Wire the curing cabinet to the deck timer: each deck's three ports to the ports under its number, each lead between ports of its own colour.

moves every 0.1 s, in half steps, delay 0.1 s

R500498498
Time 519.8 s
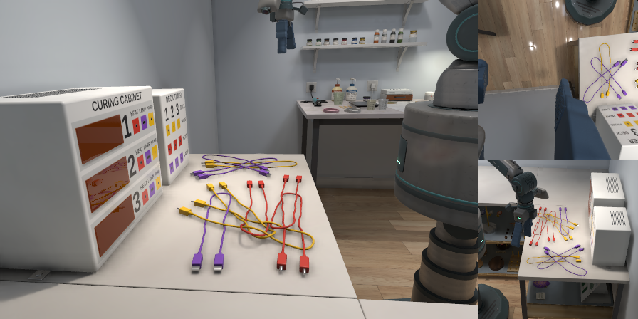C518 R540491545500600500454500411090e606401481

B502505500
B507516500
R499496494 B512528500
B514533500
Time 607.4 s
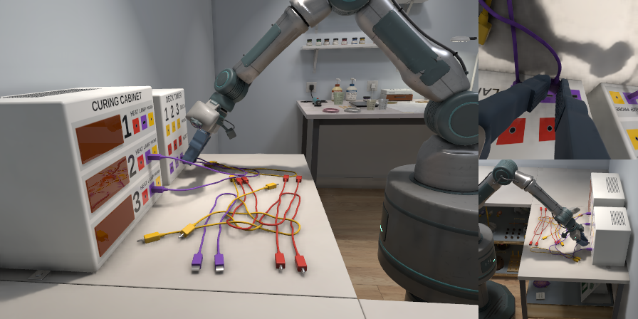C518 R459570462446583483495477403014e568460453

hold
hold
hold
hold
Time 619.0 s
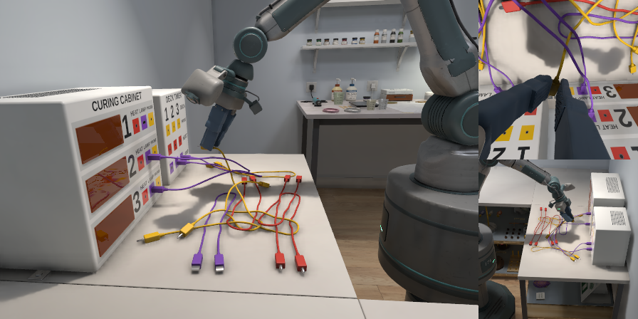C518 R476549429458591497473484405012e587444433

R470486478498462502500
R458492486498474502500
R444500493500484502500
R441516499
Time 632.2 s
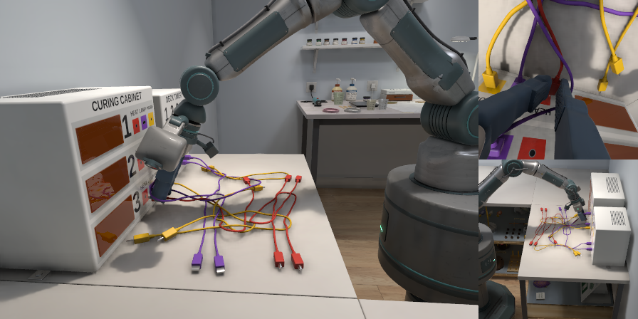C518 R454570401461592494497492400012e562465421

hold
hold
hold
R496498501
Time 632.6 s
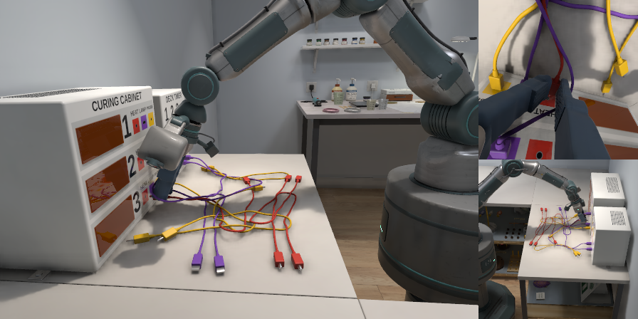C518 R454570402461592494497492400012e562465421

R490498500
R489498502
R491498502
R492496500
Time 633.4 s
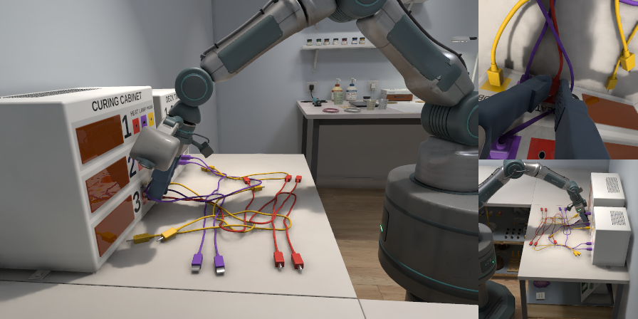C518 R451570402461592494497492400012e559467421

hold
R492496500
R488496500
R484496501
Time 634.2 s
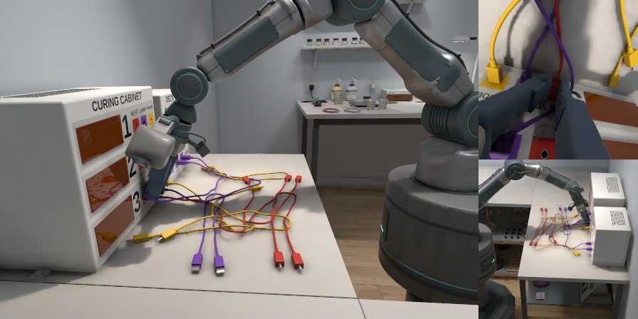C518 R449570402462592493496491400012e558469421

hold
hold
R487496502
R494496501
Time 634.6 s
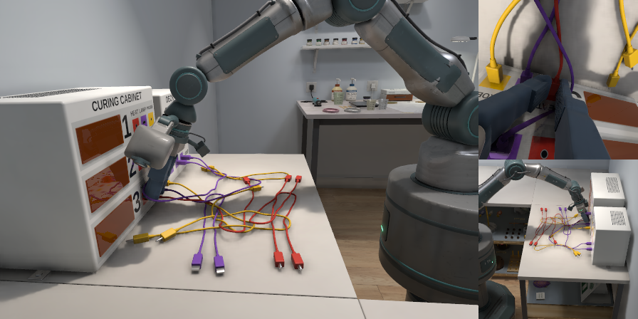C518 R449570402462592493497491400012e558469421

R500496502
R502496502502500502510
R502496500502500500509
hold
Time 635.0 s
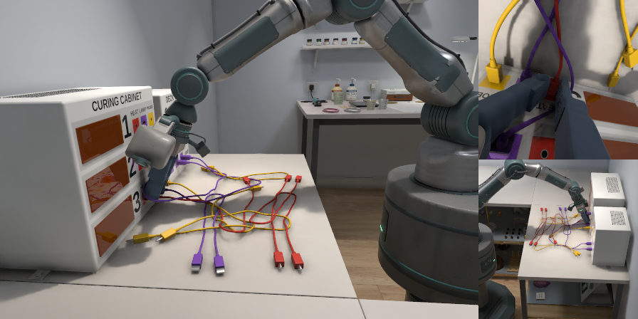C518 R449570402461592493496491400021e559468421

R502494498502498500500
R504492499
R508482500
R512474500
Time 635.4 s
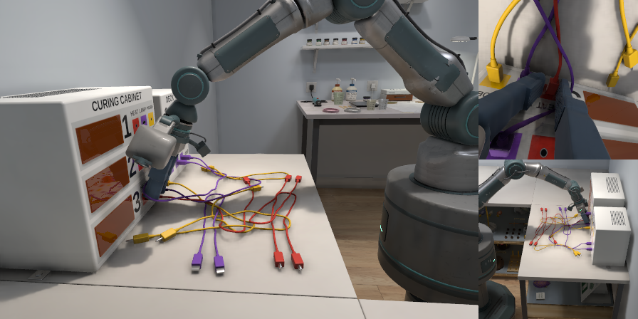C518 R450569402461592493497491400021e559467421

R516480499
R521490498
R527496497
R533496498
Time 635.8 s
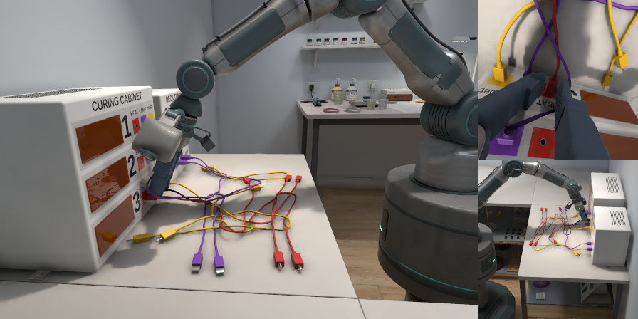C518 R453567402461592493497492400021e563464421

R539496497
R543494498
R539480499500502500500
R536464503
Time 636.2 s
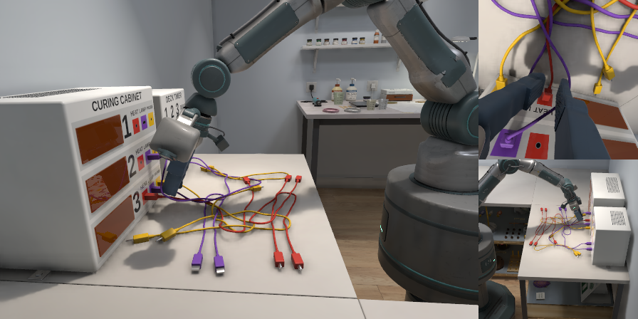C518 R461565401461592494497492400021e568458421

R548456507500506498500
R562454516502512498500
R559458532502512500500
R546466549502512500500
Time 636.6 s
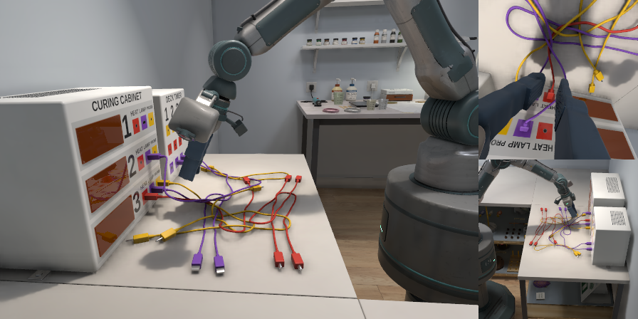C518 R472556405460592497490493401021e579450423

R528478575502512498500
R516486595502512498500
R508494605502512498500
R502500606502514498500
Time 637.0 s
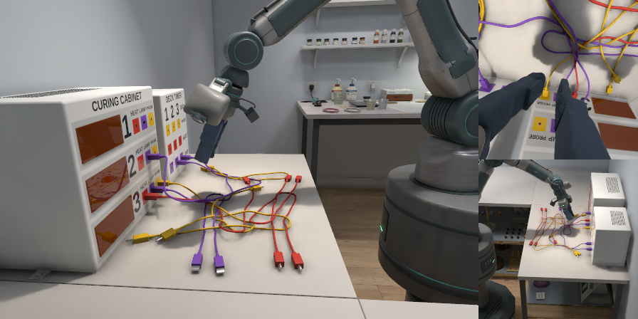C518 R476554423461592502482494402021e584446430

R498506607502514498500
R494508607502512498505
R492510606502512500500
R492512606502512500500
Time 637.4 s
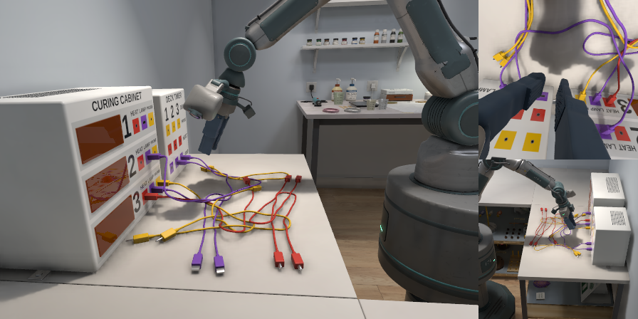C518 R475556446462592506473495404021e581448438

R492516606502512498500
R492516604502512498500
R491520600502510500500
R492522596504510501500
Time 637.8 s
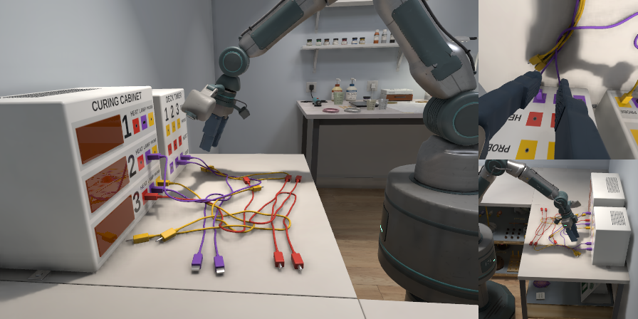C518 R472560469464593509465496406026e577452446

R493532578504510501500
R494536554502506500500
R496534530
R499526514502502500500
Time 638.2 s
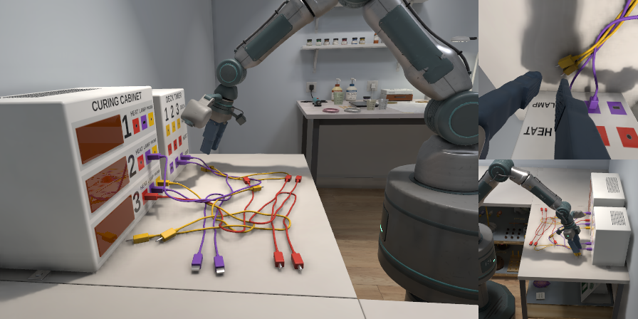C518 R471568481465593512461497408026e572456452

R502512502
hold
hold
hold
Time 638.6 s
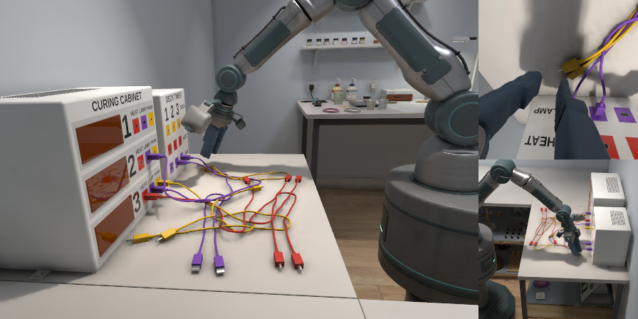C518 R471570482464593513460497408026e571457452

R495512507500504500500
R488524512500506500500
R488530512500506500500
R493524507
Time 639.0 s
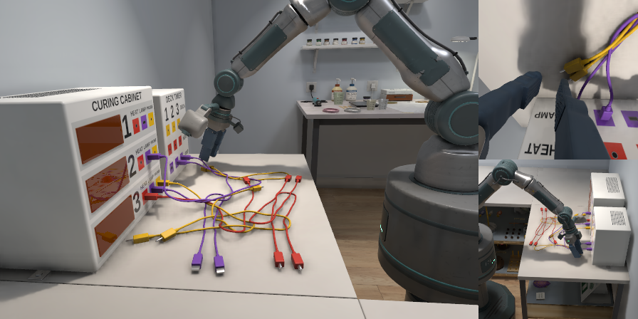C518 R469574484465593514457497410026e567460453

R500516502
R504512499
R509506496
R511500494
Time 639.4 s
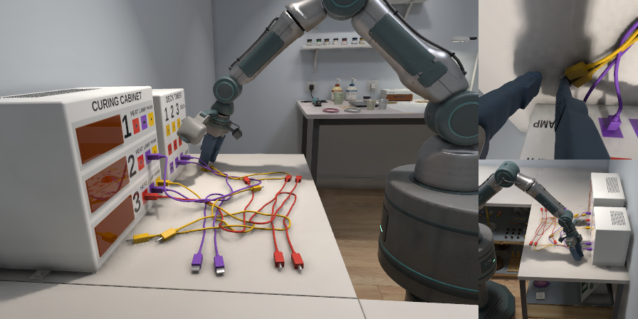C518 R469578483465593514457497410026e566462454

R519496497
R526496503
R529498508
R528498505
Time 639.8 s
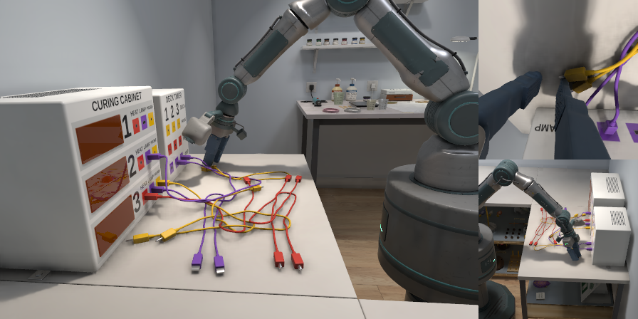C518 R473578484465593514457497410026e569459454

R528496503
R526496503
R514492503
R502486502
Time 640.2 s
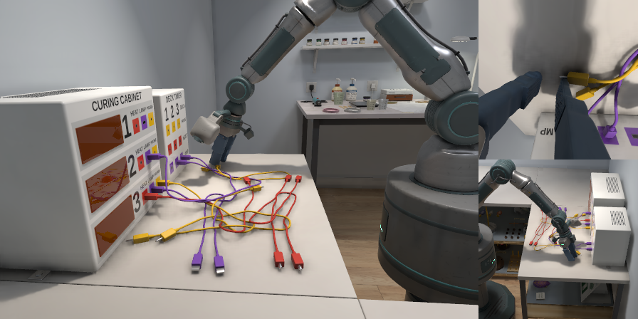C518 R478577484465593514457497410026e571457454

R498474502
R502468502
R504476503
hold
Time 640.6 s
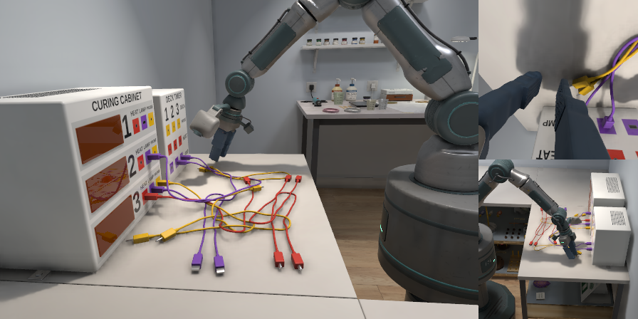C518 R477572485465593514457497410026e573455453

hold
hold
R481496482501510506519
R464496467502520513500
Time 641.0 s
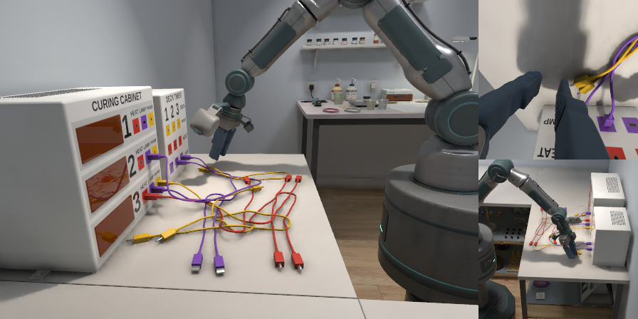C518 R476572484464592515454497411026e573456453

R464504465504522513500
R476510475506522513500
R486508479
R494504477
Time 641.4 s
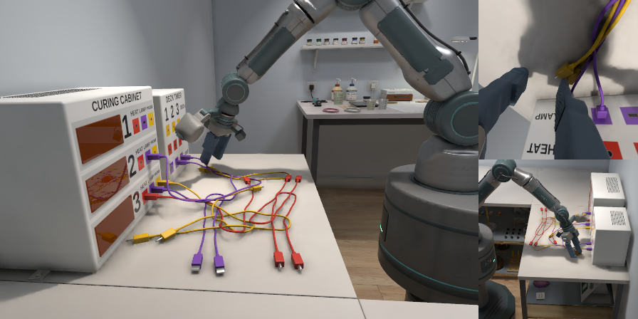C518 R469574478459588523442495418045e569458448

R499500473500502502500
R501500472
R501500474
R502502478
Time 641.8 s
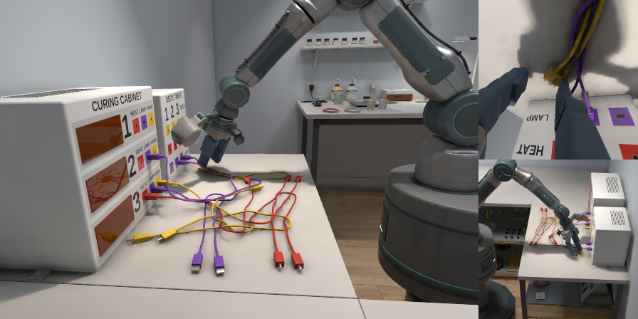C518 R469575472459588524441495419045e569458445

R505506487
R503510493
R503512496
R504510499
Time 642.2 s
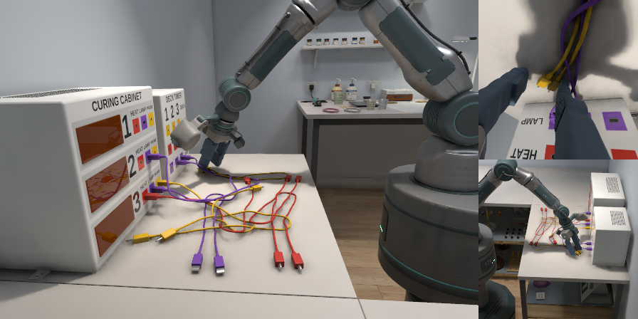C518 R469576470459588524442495419045e568458444

R504510501
hold
hold
hold
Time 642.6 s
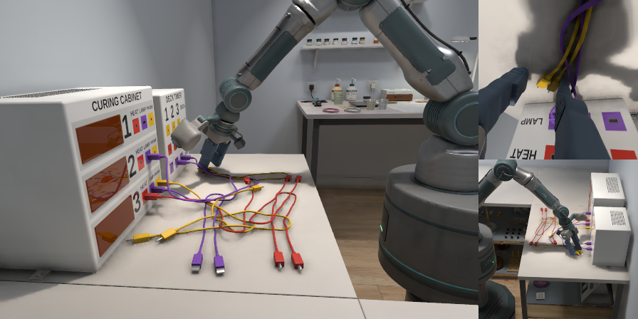C518 R469576470458588524442494419045e568458444

R502500498500500498503
R503494494
R500492492
R498496489
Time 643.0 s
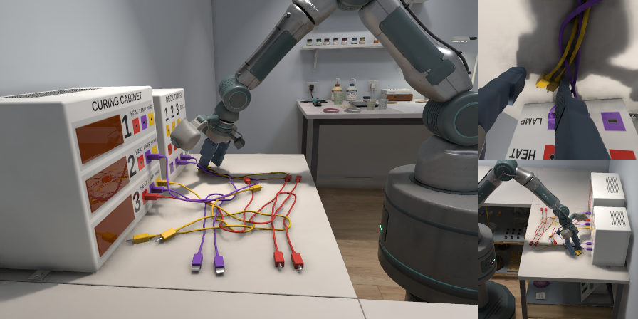C518 R469576469459588524441495419048e568458444

R498502491
R499506496
R500506500
R502506500
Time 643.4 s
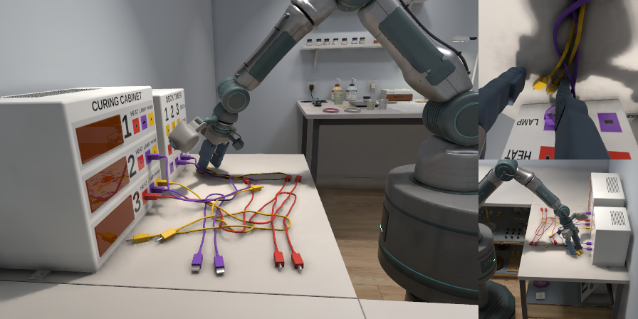C518 R468577468459588524442495419048e567459443

hold
hold
R504496501498498500503
R504488499
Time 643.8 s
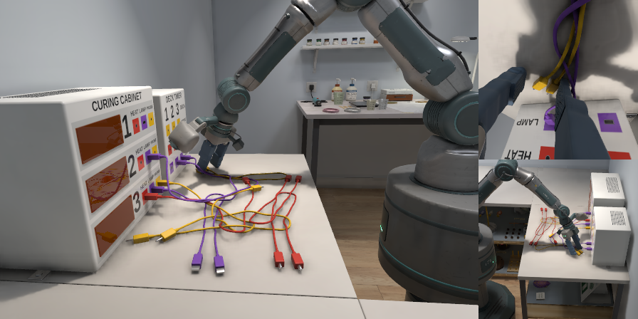C518 R468577468459588524442495419048e567458443

R501486494500500500500
R498490491
R493500495
R494506501
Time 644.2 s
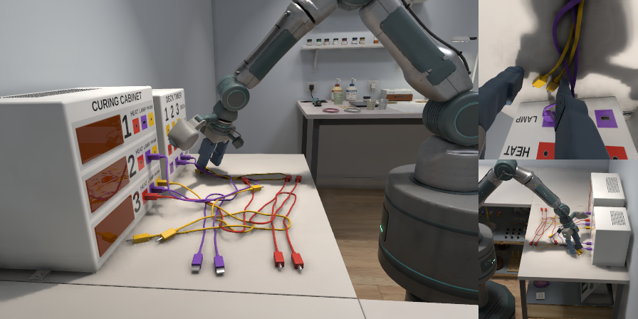C518 R468576467459588524442495419051e568458443

R497510504
R500508502
R502506500
hold
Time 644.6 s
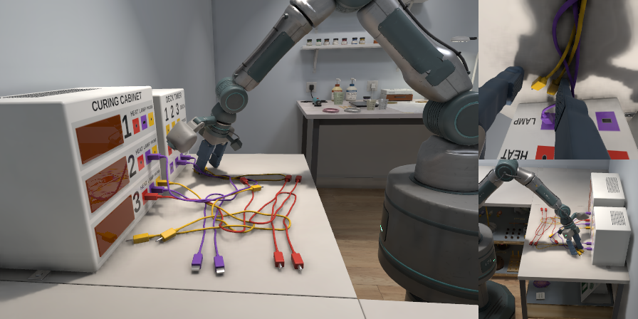C518 R467577468459588524442494419051e567459443

hold
R504498499500500498503
R507490497
R509484496
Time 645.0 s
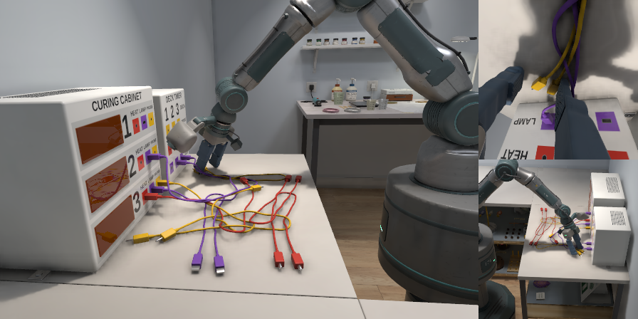C518 R467576467459588524442495419052e567459443

R511482496
R507488495
R501494496
R497498493
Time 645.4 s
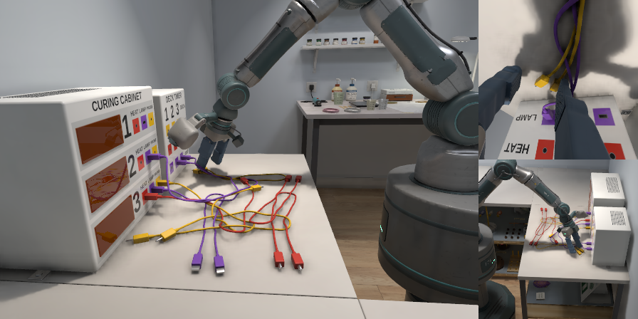C518 R468574467459588524442495419054e568458442

R498498491
R500496492
hold
R500496498
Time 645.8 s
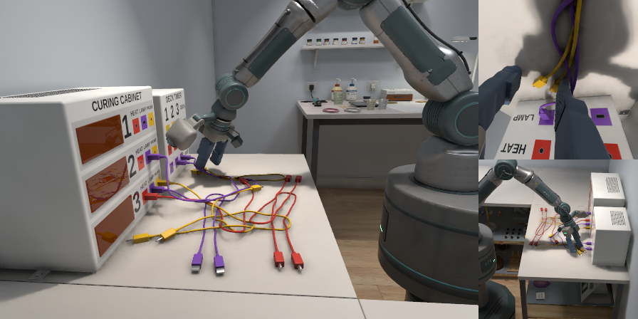C518 R468574465460588524442495419054e568458442

hold
R502496500
R503492505499500504500
R506488511498500508491
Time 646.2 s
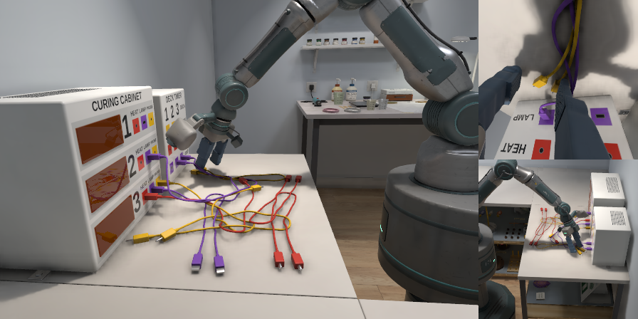C518 R468574466459588524442495419054e568457442

R508486524500502510500
R507486536504504513480
R505488548503508515500
R502490551501510516494
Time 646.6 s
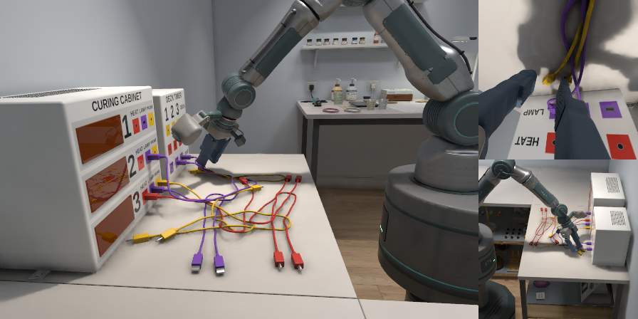C518 R469572472452584526440490420034e571455444

R497496546501510515500
R495498538502508511500
R493500525503504507500
R497500518
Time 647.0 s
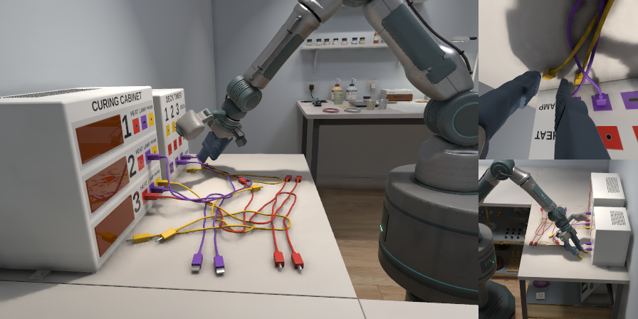C518 R468571479446579529438486423028e571456447

R500500512
R500500508500502500500
hold
R501498504
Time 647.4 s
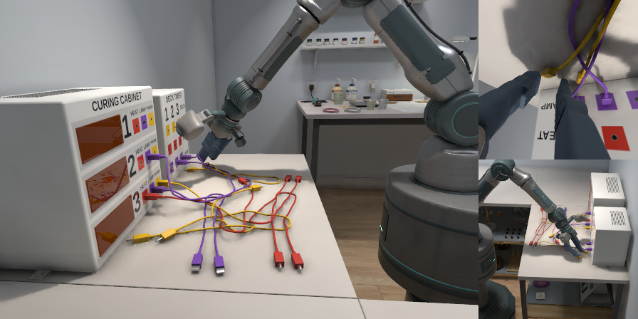C518 R467572481446579529438486423028e571456448

hold
hold
R503504505500504500500
R505508505500506500500
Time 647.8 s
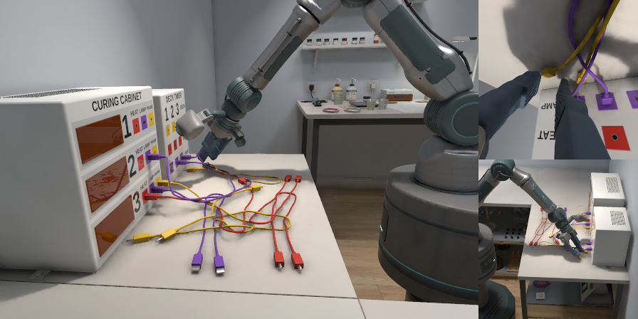C518 R467572481446579529437485424028e571456448

R505510505500508498500
R505512505
R505514505500506498500
R507516507498506498500
